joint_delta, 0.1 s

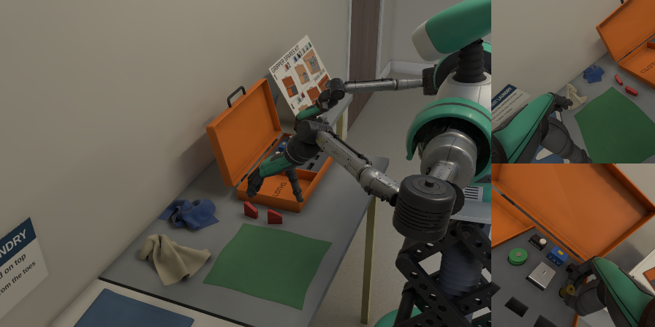R joints 38 57 -41 92 50 -53 25, 562 -333 868, 0 2 -100, 100 5 0, 12, tips 15 31 124, 24 58 126, 6 58 125, -10 43 56, -22 42 51. L joints 36 96 -27 134 72 -63 47, 412 301 1062, 0 0 -100, -100 2 0, 96, tips 15 12 123, 21 -106 124, 4 -106 125, -13 -107 122, -28 -104 102. Torso joints 299. Base. Camera -42 1355 1838, 39 -77 -51, -91 -42 -6

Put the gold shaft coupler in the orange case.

R493498500495499513500488t502512496i498492497m500496499r500499500l501499501 L500501500500500500500500 B500500500
